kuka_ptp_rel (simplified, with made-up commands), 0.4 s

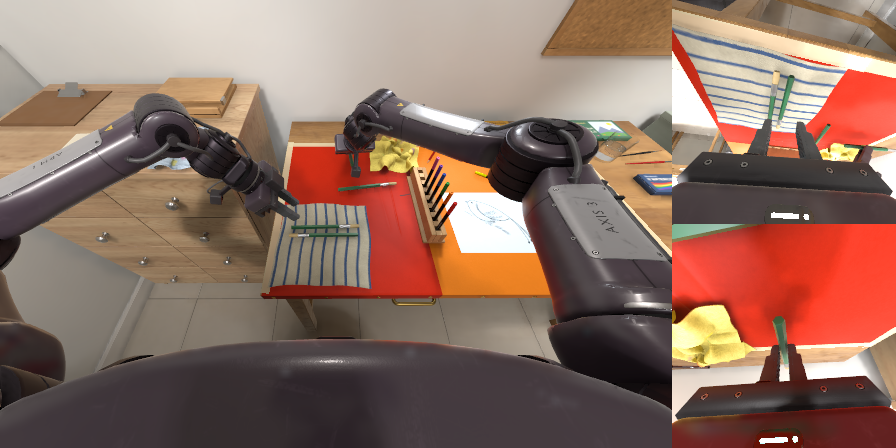R joints 89 14 -100 61 -49 -23 127, 741 -47 802, 65 5 -76, -9 100 -1, 11. L joints 78 57 -73 113 -69 11 64, 463 105 848, 7 -54 -84, 99 12 0, 34. Torso joints 585. Base. Head 0 56. Camera 127 1 1284, 56 0 -83, 0 -100 0

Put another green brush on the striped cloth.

R: PTP_REL {A1 1.98, A2 10.78, A3 -1.97, A4 16.82, A5 5.16, A6 3.92, A7 -8.02}
R: GRIP(8.1)
L: PTP_REL {A1 -0.10, A2 0.02, A3 -0.05, A4 -0.05, A5 0.09, A6 -0.05, A7 -0.10}
